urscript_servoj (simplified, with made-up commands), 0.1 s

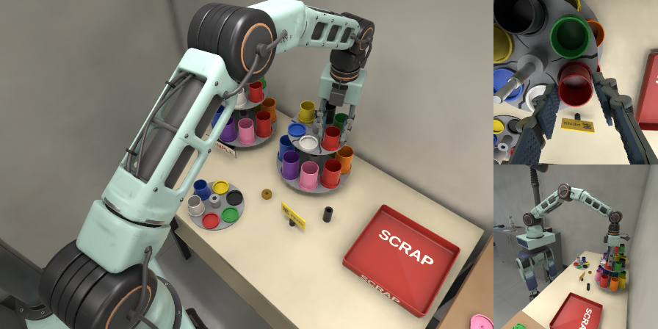R joints -21 55 -11 64 10 62 -22, 643 165 230, 0 0 -100, 52 -85 0, 45. Torso joints 446. Base. Camera 114 -249 905, 33 53 -78, 81 -58 -6
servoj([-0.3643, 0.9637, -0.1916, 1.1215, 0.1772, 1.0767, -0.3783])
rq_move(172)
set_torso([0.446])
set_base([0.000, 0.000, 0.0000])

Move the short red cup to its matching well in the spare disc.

rq_move(183)
